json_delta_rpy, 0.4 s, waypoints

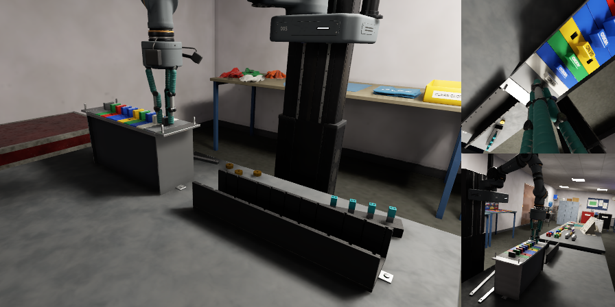R 550 -152 203, 0 0 -100, 0 -100 0, 20. Base. Camera 1069 476 408, -74 -57 -36, -62 79 2

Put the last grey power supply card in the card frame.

{"arm": {"position": {"x": 0.0, "y": 2.2, "z": 3.0}, "rotation": {"roll": -0.2, "pitch": 0.3, "yaw": 0.1}, "grip": 0.00}}
